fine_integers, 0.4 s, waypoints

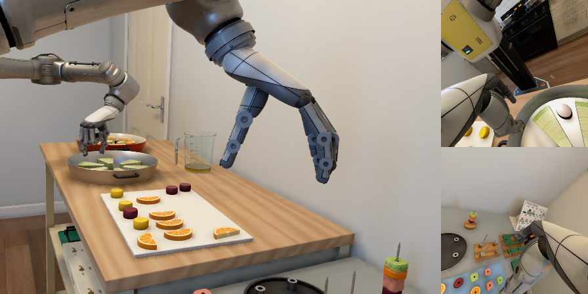R 502 -663 272, 0 0 -100, 71 -71 0, 104, tips 9 -10 133, 25 112 135, 7 113 135, -11 113 131. L 464 217 108, 0 1 -100, 93 38 1, 25, tips 14 -22 134, 16 -80 136, 7 -47 78, -11 -44 70. Base. Camera 187 -1065 385, 49 85 -19, 87 -49 7
50237,-66325,27187,-28992,-12044,-22,10370,876,-997,13307,2488,11225,13492,651,11268,13534,-1137,11308,13134,46431,21687,10835,-17486,-26085,-136,2517,1387,-2192,13399,1632,-7995,13557,679,-4663,7849,-1076,-4355,6997,0,0,0

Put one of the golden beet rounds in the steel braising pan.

50216,-66311,27186,-28987,-12042,-35,10370,877,-993,13308,2491,11221,13493,655,11266,13535,-1140,11305,13136,48739,4862,9918,-15499,-27401,-127,2545,1419,-2188,13405,1673,-7970,13554,657,-4691,7990,-1077,-4376,7022,-10,18,-1
